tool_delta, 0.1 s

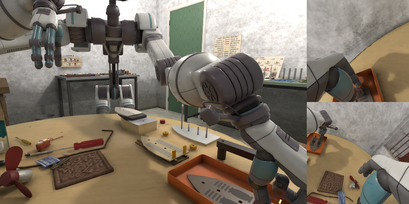R -310 -7 562, 0 100 0, 25 0 -97, 119, tips 21 -14 152, 30 130 154, 6 130 155. L 215 261 265, -3 100 9, -81 -8 58, 0, tips 22 -46 153, 25 -68 155, 9 -55 79. Base. Camera 291, 0 21 98, 100 0 0

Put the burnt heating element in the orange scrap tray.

R500500501 L500500501t501503500i500497500m500500500 B500500500
